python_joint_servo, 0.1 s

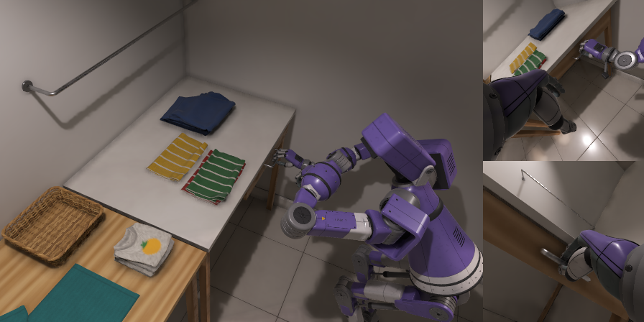R joints 93 37 -92 86 -54 -50 126, 699 -103 741, 82 17 -55, 53 11 84, 0, tips 16 42 122, 21 55 124, 4 56 123, -12 59 121. L joints 135 46 -81 138 75 -93 85, 420 85 905, -11 -1 -99, -99 10 11, 70, tips 15 -4 124, 21 -90 126, 4 -89 125, -12 -91 121. Torso joints 267. Base. Camera 60 1131 2032, 41 -60 -69, -80 -60 5
right.servo_j([1.618, 0.654, -1.611, 1.499, -0.947, -0.869, 2.190])
right.gripper.move(0.000)
right.move_thumb(0.016, 0.042, 0.122)
right.move_index(0.021, 0.055, 0.124)
right.move_middle(0.004, 0.056, 0.123)
right.move_ring(-0.012, 0.059, 0.121)
left.servo_j([2.349, 0.807, -1.410, 2.413, 1.301, -1.620, 1.491])
left.gripper.move(0.070)
left.move_thumb(0.015, -0.004, 0.124)
left.move_index(0.021, -0.090, 0.126)
left.move_middle(0.004, -0.089, 0.125)
left.move_ring(-0.012, -0.091, 0.121)
torso.move(0.267)
base.move(0.000, 0.000, 0.000)

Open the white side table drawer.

right.servo_j([1.619, 0.662, -1.609, 1.516, -0.943, -0.876, 2.182])
right.move_thumb(0.019, 0.067, 0.109)
right.move_index(0.020, 0.040, 0.117)
right.move_middle(0.004, 0.051, 0.121)
right.move_ring(-0.012, 0.054, 0.119)
left.servo_j([2.350, 0.808, -1.409, 2.416, 1.301, -1.621, 1.494])
left.move_index(0.021, -0.089, 0.126)
left.move_ring(-0.012, -0.090, 0.121)
